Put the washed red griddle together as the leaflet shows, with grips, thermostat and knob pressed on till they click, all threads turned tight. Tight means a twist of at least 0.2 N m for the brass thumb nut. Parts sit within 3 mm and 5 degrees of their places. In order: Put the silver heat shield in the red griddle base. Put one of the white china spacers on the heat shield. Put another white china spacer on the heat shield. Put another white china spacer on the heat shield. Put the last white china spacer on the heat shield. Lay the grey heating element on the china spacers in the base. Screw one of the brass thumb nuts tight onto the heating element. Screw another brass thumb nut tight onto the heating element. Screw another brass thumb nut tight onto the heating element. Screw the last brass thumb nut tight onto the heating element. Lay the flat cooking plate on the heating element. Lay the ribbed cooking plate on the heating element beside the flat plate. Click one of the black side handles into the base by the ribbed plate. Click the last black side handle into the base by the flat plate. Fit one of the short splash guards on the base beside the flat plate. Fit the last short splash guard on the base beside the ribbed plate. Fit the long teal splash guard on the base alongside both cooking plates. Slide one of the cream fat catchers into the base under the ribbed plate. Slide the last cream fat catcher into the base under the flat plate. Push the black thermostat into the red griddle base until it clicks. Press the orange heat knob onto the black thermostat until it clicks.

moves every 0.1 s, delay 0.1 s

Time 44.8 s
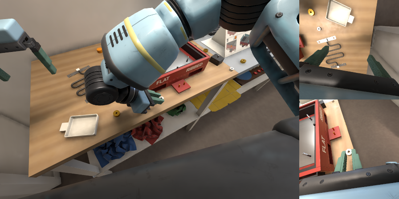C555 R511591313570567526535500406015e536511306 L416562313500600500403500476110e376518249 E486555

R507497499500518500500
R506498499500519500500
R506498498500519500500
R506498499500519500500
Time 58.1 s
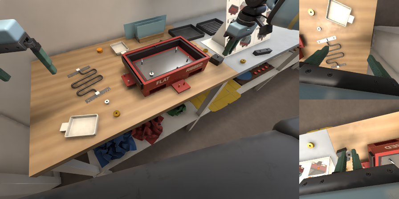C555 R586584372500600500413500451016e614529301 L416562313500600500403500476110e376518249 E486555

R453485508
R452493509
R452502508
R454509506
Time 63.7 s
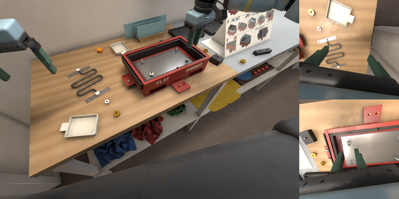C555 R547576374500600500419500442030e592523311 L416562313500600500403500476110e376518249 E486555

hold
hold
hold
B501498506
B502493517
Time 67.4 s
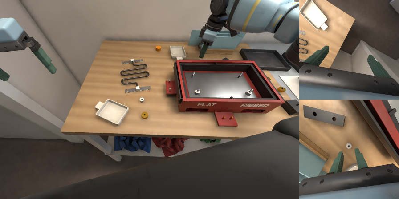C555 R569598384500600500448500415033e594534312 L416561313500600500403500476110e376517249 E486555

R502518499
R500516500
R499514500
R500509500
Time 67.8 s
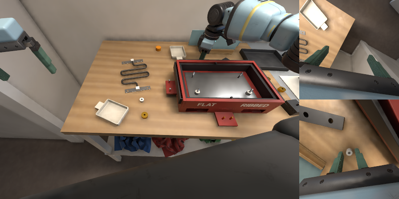C555 R569606384501600500448500415033e595538312 L416561313500600500403500476110e376517249 E486555

hold
hold
R500500500500500500467
hold
hold
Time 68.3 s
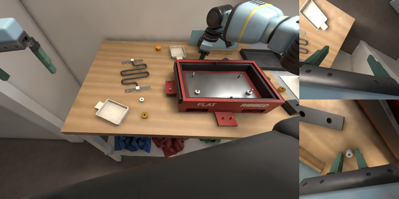C555 R569607384501600500448500415030e595540312 L416561313500600500403500476110e376517249 E486555

hold
hold
hold
R499486499
R499472498
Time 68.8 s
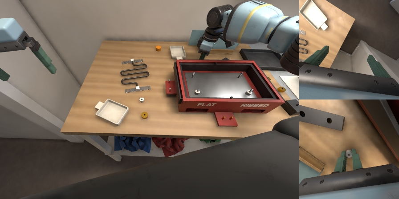C555 R569607384501600500448500415017e595540312 L416561313500600500403500476110e376517249 E486555

R500460495e506478497
R501455489e511475494
R505454480e522477488
R511461471e530481482
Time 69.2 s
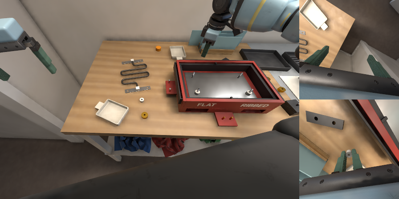C555 R569591381500600501448501415017e598531310 L416561313500600500403500476110e376517249 E486555

R517469463
R522481457
R526492456
R530502457
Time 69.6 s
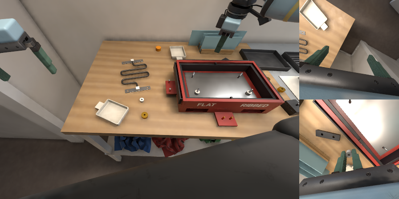C555 R576578366500600501448501415017e614526300 L416562313500600500403500476110e376518249 E486555

R533511462
R533517470
R529518481
R522514492
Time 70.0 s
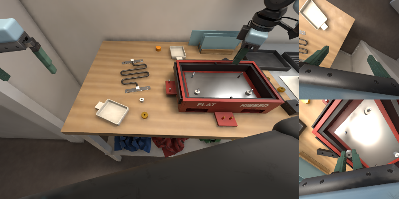C555 R589581350500600500448500415017e630531285 L416561313500600500403500476110e376518249 E486555

R512508498499500500500
hold
hold
hold
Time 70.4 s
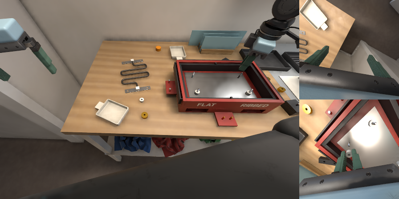C555 R595585348500600500448500415017e633533281 L416561313500600500403500475110e376518249 E486555

hold
R500500500
R501502499
R503503498
R504503497
R503503497501500500500
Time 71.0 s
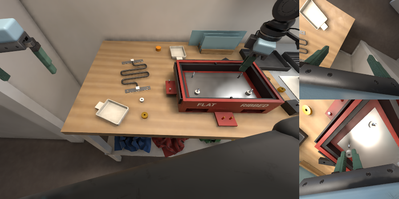C555 R596586347500600500448500415017e634534281 L416561313500600500403500476110e376518249 E486555

R503504497
R503504497
R503504497
R501505498
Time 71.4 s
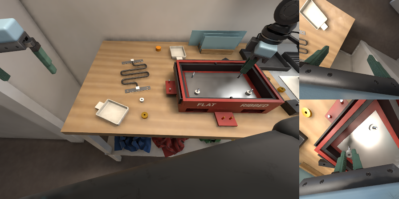C555 R597587346500600501448501415017e635535279 L416561313500600500403500476110e376518249 E486555

R500506500
R500506500
R500505500
R500505500e500497499 Le500500500
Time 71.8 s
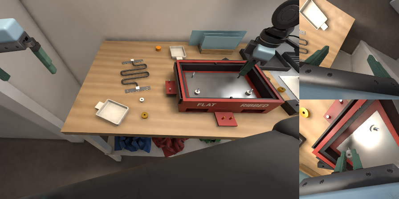C555 R598590345500600500448500415017e635535279 L416561313500600500403500476110e376518249 E486555

R500506500
R500505500
R500506500
R500506500
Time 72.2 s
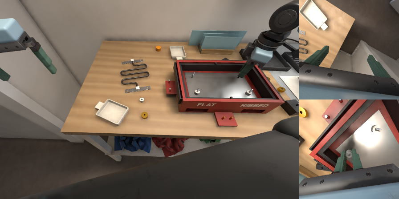C555 R598592345500600500448500415017e635535278 L416561313500600500403500476110e376518249 E486555

R500505500
R500505500
R500506500
R500506500
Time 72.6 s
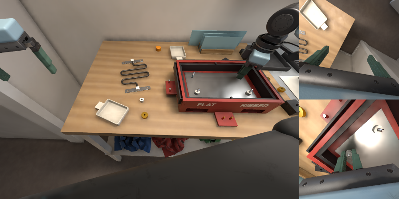C555 R598595345500600500448500415017e635535279 L416561313500600500403500476110e376518249 E486555

R500506500
R500504500
R500500500
hold
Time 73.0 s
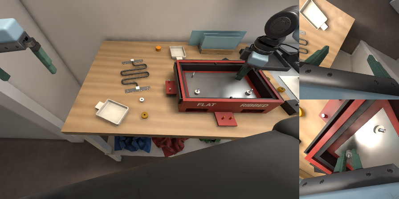C555 R598596345500600501448501415017e636536279 L416561313500600500403500476110e376518249 E486555

hold
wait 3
R500500500500500500513
hold
hold
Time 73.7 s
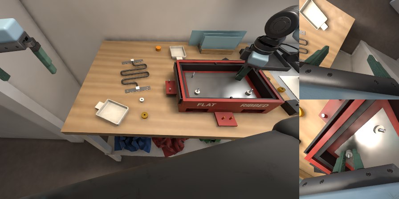C555 R598596345500600500448500415028e635536279 L416561313500600500403500476110e376518249 E486555

hold
R500497500
R500484500
R498470499
R489464495500499500503
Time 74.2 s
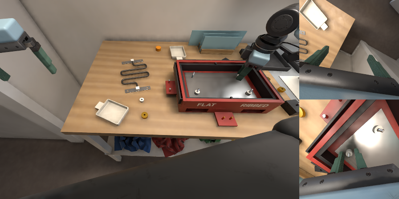C555 R597593345500600501448501415030e635535278 L416561313500600500403500476110e376518249 E486555

R478465492500497500500
R466472489500495500500
R457478486500493500500e490487512
R453482486499493500500
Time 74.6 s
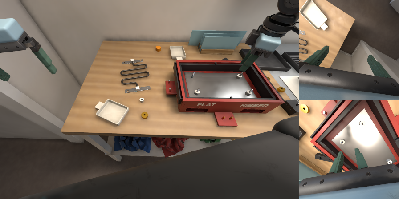C555 R591580343500600501451501413033e634532281 L416561313500600500403500476110e376518249 E486555

R451485488499493500500
R449489489500493500500
R449493490500493500500e475485523
R448497491500493500500
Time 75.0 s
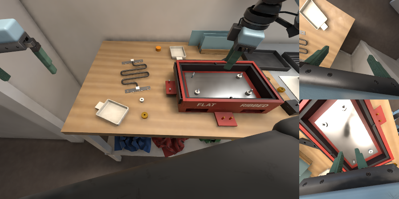C555 R567572337500600501461501408033e626526289 L416562313500600500403500476110e376518249 E486555

R448499492500492500500
R449504493499492500500
R448507493499493501500e465492523
R449511493500493501500
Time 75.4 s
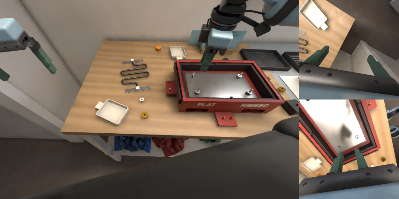C555 R544571333501600500473500404033e612521300 L416561313500600500403500476110e376517249 E486555

R451514493500492500500
R452518492500492500500
R452521491500493501500e460504517
R453523491500494501500e459506515
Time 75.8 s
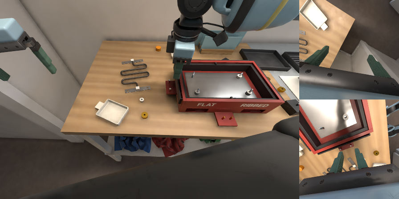C555 R522577330500600500484500401033e595520309 L416561313500600500403500475110e376518249 E486555

R456524491501494500500e459509513
R458526490500494500500e460511511
R462525491500495501500e464511508
R470521492500496501500e472509505
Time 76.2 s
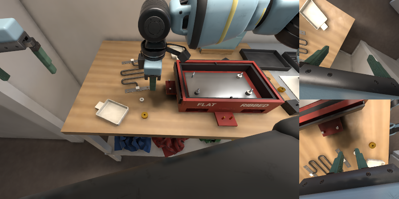C555 R502589325500600500493500400033e577524315 L416562314500600500403500475110e376518249 E486555

R480516494
R490506498
hold
hold
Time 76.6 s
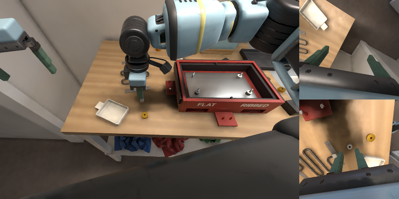C555 R492595323500600500497500400033e568527316 L416561313500600500403500476110e376518249 E486555

hold
R501510499500499500500
R502520498
R502522498
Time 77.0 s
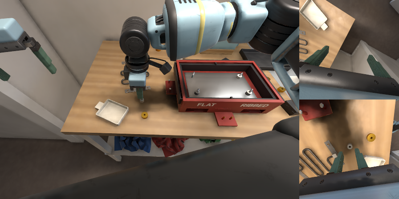C555 R492595323499600500497500400033e568528317 L416561313500600500403500476110e376518249 E486555

R501518499501500500500
R500515500
R500513500
R500508500
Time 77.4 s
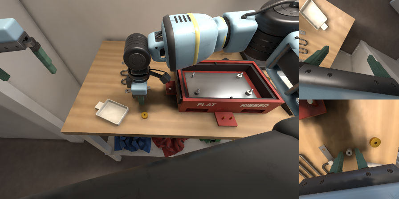C555 R493605322500600500498500400033e567533317 L416561313500600500403500476110e376518249 E486555

hold
hold
R500500500500499500467
hold
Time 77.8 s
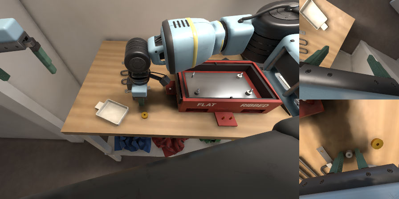C555 R493607322500600500498500400033e567534317 L416561313500600500403500476110e376518249 E486555

hold
hold
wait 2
R501488501e502490499
R504475502
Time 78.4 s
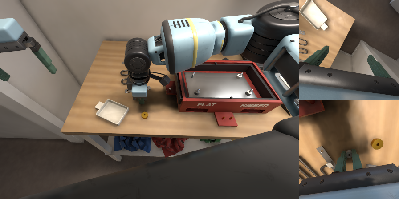C555 R493607322500600500499500400017e567534317 L416561313500600500403500476110e376518249 E486555

R512468506
R521466510
R528466514
R532467515499501500500e530483492
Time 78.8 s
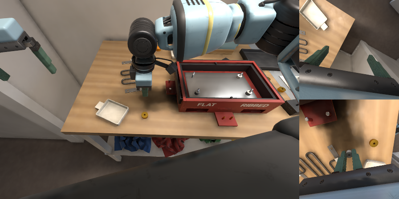C555 R498594325500600501498501400017e573527316 L416561313500600500403500476110e376518249 E486555

R535470516
R537474517
R540480518500500499500
R543485519
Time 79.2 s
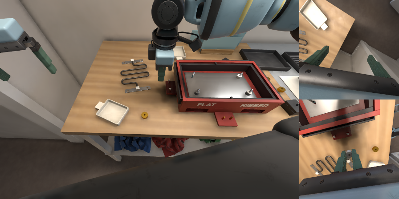C555 R513581332499600500498500400017e587522312 L416561313500600500403500476110e376518249 E486555

R544493519e530500488
R544501520e529504488
R540510520e526508489
R535517519500501500500e521510491
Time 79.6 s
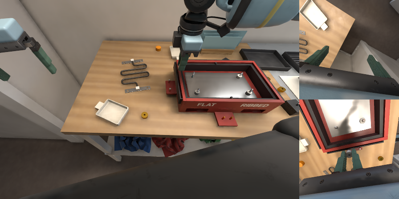C555 R532577341500600500498500400017e601522307 L416561313500600500403500476110e376518249 E486555

R525518515
R516514510
R508508505
hold
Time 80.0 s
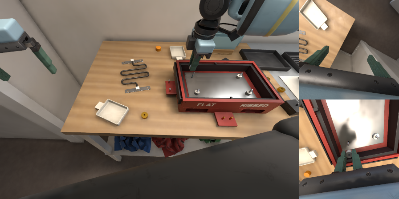C555 R544585347500600500497500400017e608527305 L416562313500600500403500476110e376518249 E486555

hold
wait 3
R499500500
hold
hold
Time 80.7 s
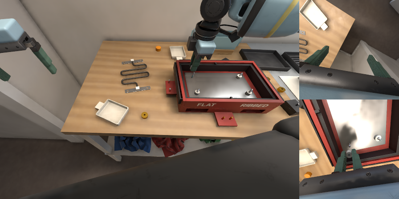C555 R545585347500600500497500400017e608527304 L416562313500600500403500476110e376518249 E486555

hold
R501500500
R503502499
R504503498
R504504498
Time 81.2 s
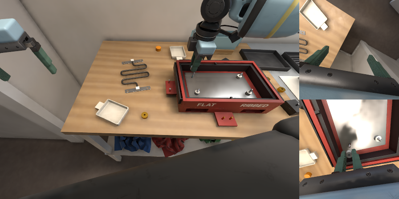C555 R545586347500600500497500400017e608527304 L416562313500600500403500476110e376518249 E486555

R504504498
R504504499
R504503499
R502504499500500501500
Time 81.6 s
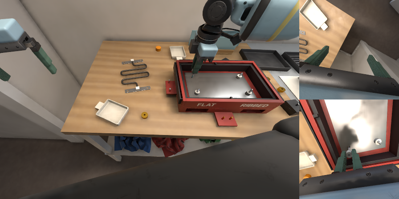C555 R547587346500600500497500400017e610528303 L416562313500600500403500476110e376518249 E486555

R501505500
R500506500
R500506500
R500505500
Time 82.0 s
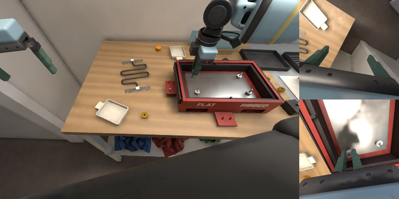C555 R547590346499600500497500400017e611529303 L416562313500600500403500476110e376518249 E486555

R500505500
R500506500
R499506500
R499506500
